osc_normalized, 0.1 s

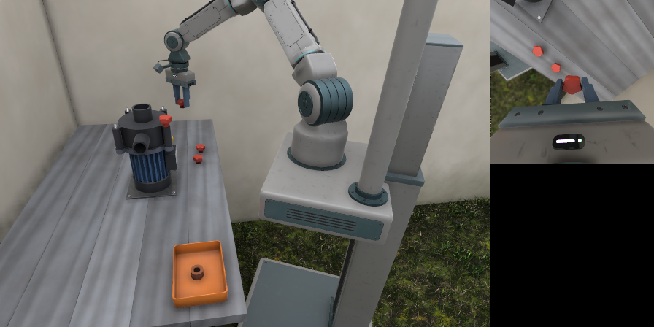R 588 -223 959, 0 1 -100, 94 -35 0, 36. Base. Camera 32 814 1401, 24 -82 -52, -96 -29 2

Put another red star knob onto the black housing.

[0.037, 0.101, 0.113, -0.002, -0.002, 0.329, 0.52, 0.000, 0.000, 0.000]
